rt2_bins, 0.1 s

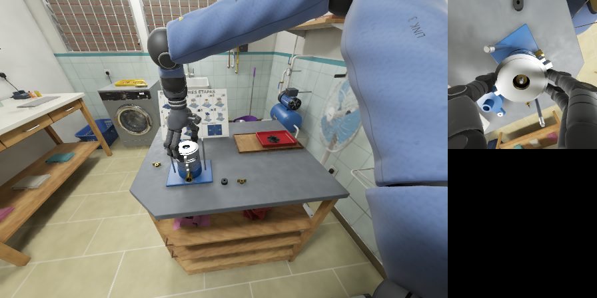R 669 34 146, 0 0 -100, -78 63 0, 91, tips 0 -60 176, 15 54 178, -15 53 178. Base. Head -12 36. Camera 142 -21 507, 79 -16 -58, -20 -98 0

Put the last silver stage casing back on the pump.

0 128 128 126 128 128 128 127 128 128 128 128 128 128 128 128 128 128 128 128 128 128
